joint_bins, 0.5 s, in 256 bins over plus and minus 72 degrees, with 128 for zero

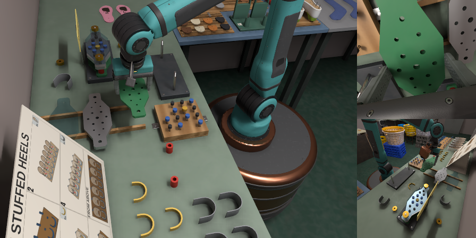R joints -18 -2 110 -12 74 108, 603 130 882, 1 -20 -98, 100 6 0, 88. Camera 650 865 1512, -19 -67 -72, -98 20 7

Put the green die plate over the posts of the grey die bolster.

142 113 139 128 129 114 181
